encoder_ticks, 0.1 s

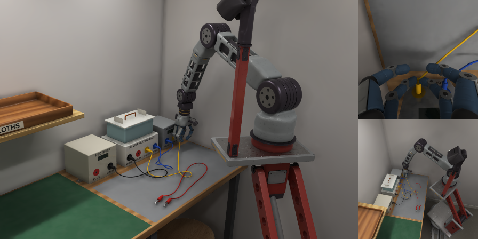R joints -21 62 93 2 21 -109, 720 219 47, 5 3 -100, -62 78 0, 30, tips 18 -23 131, 18 23 131, -18 8 145, -18 -9 145. Torso joints 581. Base. Camera -1075 690 861, 91 -23 -35, -23 -97 5
1808,2756,3111,2074,2289,803,30,18,-23,131,18,23,131,-18,8,145,-18,-9,145,581,0,0,2048

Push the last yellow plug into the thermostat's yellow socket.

1808,2756,3109,2075,2288,801,29,18,-23,131,18,22,130,-18,5,140,-18,-5,140,581,0,0,2048
